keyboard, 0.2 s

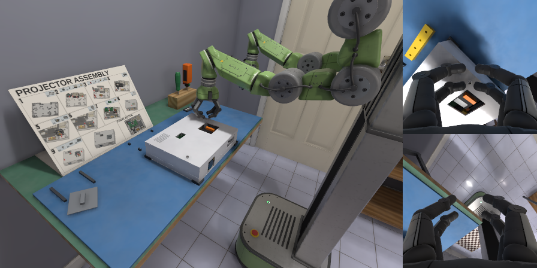R 288 378 1148, 0 100 0, 97 0 23, 47, tips 18 -32 147, 18 32 147, -18 31 146, -18 -32 147. L 44 420 813, 0 100 0, 98 0 22, 14, tips 18 15 130, 18 -15 131, -18 -15 131, -18 15 131. Base. Camera 506, 3 53 85, 100 -6 0

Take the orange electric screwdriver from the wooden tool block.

L> z2
